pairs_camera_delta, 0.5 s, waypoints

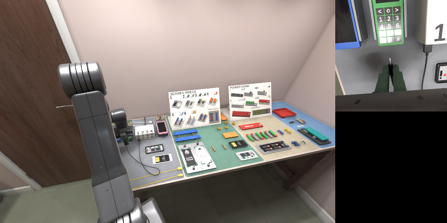R -269 205 851, 0 82 57, 98 -12 17, 7. Base. Camera 1516, 0 -82 -58

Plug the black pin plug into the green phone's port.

position x=-1 y=+4 z=+12 rotation rx=+0.3 ry=-0.1 rz=-0.1 grip=-7 | base forward=+0 left=+0 turn_left=+0.0
